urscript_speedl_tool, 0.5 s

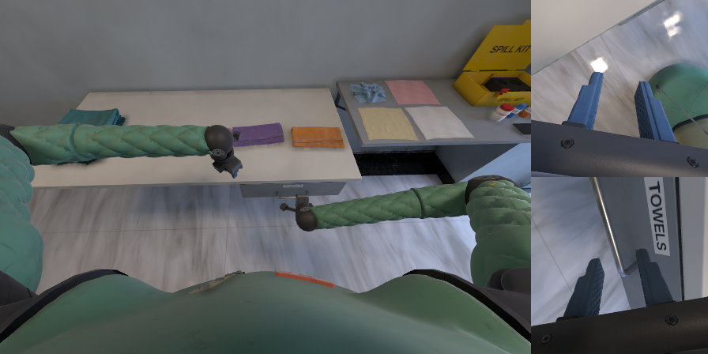R 154 819 407, 0 71 71, 0 -71 71, 34. L -135 607 426, 0 99 17, 76 11 -64, 34. Base. Head 0 56. Camera 1578, 0 83 55, 100 0 0

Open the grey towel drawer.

speedl(in_tool([0.009, -0.007, 0.022, 0.00, 0.00, 0.00]), a=5) # right
rq_move(175) # right
speedl(in_tool([0.000, 0.000, 0.000, 0.00, 0.00, 0.00]), a=5) # left
rq_move(176) # left
set_base([0.000, 0.000, 0.000])
set_head([0.00, 0.00])
